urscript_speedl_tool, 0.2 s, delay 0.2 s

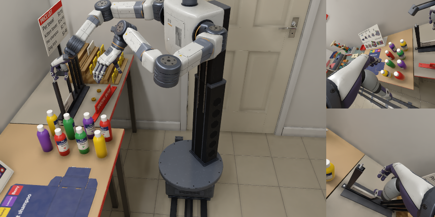R -574 844 1389, -5 100 -4, -99 -5 10, 36, tips 15 21 124, 24 73 125, 6 71 125, -10 40 64, -21 39 58. L -267 707 1180, 0 100 0, 86 0 52, 96, tips 15 12 123, 21 -106 124, 4 -106 125, -13 -107 122, -28 -104 102. Base. Camera 1855, -1 61 79, 100 2 0

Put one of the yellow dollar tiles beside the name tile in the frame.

speedl(in_tool([-0.005, 0.005, -0.120, 0.00, 0.00, 0.00]), a=5) # right
rq_move(160) # right
set_thumb([0.000, 0.000, 0.000]) # right
set_index([0.000, 0.000, 0.000]) # right
set_middle([0.000, 0.000, 0.000]) # right
set_ring([0.000, 0.000, 0.000]) # right
set_little([-0.001, 0.002, 0.006]) # right
speedl(in_tool([0.000, 0.000, 0.000, 0.00, 0.00, 0.00]), a=5) # left
rq_move(0) # left
set_thumb([0.000, 0.000, 0.000]) # left
set_index([0.000, 0.000, 0.000]) # left
set_middle([0.000, 0.000, 0.000]) # left
set_ring([0.000, 0.000, 0.000]) # left
set_little([0.000, 0.000, 0.000]) # left
set_base([0.000, 0.000, 0.00])
